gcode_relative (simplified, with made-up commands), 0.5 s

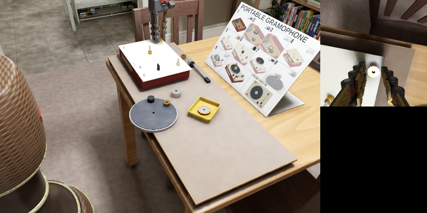R 769 271 112, -1 0 -100, 97 23 -1, 31. Base. Camera 294 -766 658, 32 69 -65, 91 -42 0

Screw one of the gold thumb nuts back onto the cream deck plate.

G91 G1 X-0.2 Y0.5 Z-0.1 A0.3 B-0.8 C63.4 S31.4
